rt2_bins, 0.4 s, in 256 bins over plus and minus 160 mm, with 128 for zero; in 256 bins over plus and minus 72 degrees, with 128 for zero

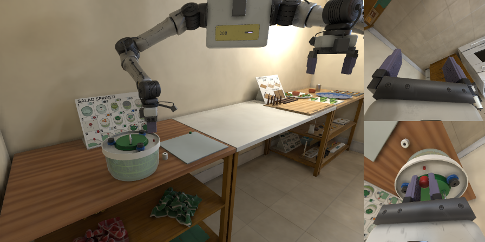R 403 -360 191, 0 0 -100, 96 28 0, 21. L 445 270 445, 0 0 -100, 0 100 0, 94. Base. Camera 1170 -84 498, -93 -17 -32, -18 98 -1

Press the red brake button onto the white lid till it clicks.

0 128 131 105 128 128 128 255 128 128 128 128 128 128 0 128 128 128
